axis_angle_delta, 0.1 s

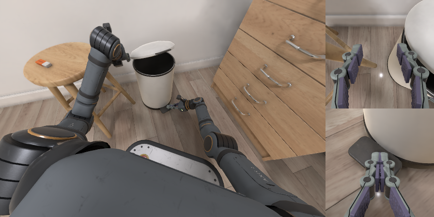R 554 119 52, 1 82 -57, 100 0 1, 0. L 516 378 406, 60 39 -70, 57 -82 3, 55. Camera 116 23 734, 51 17 -85, 32 -95 0

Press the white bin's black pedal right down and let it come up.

right position: -0.3 -0.1 -2.3; rotation: -0.61 0.01 -0.79 2.8; gripper: 0.0
left position: 0.0 0.0 -0.1; rotation: -0.17 0.98 0.00 0.1
